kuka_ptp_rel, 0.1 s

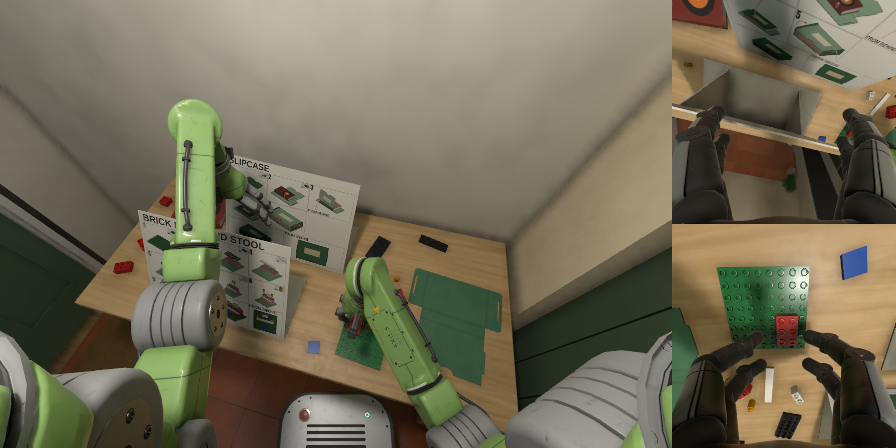R joints -27 -26 36 91 135 127 90, 347 -62 74, 0 0 -100, 31 95 0, 43, tips 18 -30 147, 18 30 147, -18 30 147, -18 -29 147. L joints 5 -8 90 33 67 -156 151, 518 235 303, 0 0 -100, -1 -100 0, 126, tips 18 74 147, 18 -74 147, -18 -74 147, -18 74 147. Torso joints 823. Base. Head 0 55. Camera 103 0 859, 57 0 -82, 0 -100 0

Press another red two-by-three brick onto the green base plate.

R: PTP_REL {A1 2.29, A2 0.22, A3 0.86, A4 -1.09, A5 -0.53, A6 0.21, A7 -5.72}
R: GRIP(44.7)
